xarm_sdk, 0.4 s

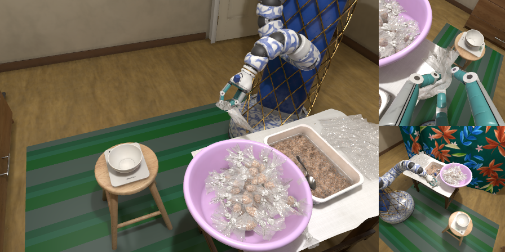R 703 -188 780, 60 -27 -75, -60 -77 -20, 4, tips 0 -4 144, 12 6 146, -12 6 147. Camera 1548 -5 1507, -66 -26 -70, -40 92 3
arm.set_servo_cartesian([702.7, -187.6, 780.2, -164.8, -38.7, -47.6])
arm.set_gripper_position(25)
arm.move_thumb(0.0, -4.3, 144.3)
arm.move_index(11.5, 6.0, 146.4)
arm.move_middle(-11.6, 5.9, 146.6)

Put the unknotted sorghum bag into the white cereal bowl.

arm.set_servo_cartesian([760.7, -279.5, 800.1, -169.2, -46.1, -40.1])
arm.set_gripper_position(0)
arm.move_thumb(0.0, 0.8, 141.6)
arm.move_index(-0.1, -0.3, 140.0)
arm.move_middle(-0.1, 0.3, 140.5)
